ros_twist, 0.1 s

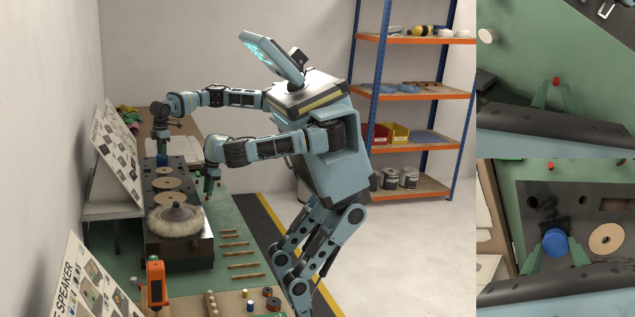R 611 -292 163, -1 1 -100, -25 97 1, 48. L 429 -123 40, 14 3 -99, -25 97 -1, 28. Base. Camera 731 1609 835, -23 -91 -34, -97 23 3

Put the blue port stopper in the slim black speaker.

right_twist: {linear: {x: -0.001, y: -0.002, z: -0.036}, angular: {x: 0.00, y: 0.00, z: 0.00}}
right_gripper: {position: 0.039}
left_twist: {linear: {x: 0.005, y: 0.002, z: -0.050}, angular: {x: 0.00, y: 0.00, z: 0.00}}
left_gripper: {position: 0.028}
cmd_vel: {linear: {x: 0.000, y: 0.000}, angular: {z: 0.00}}
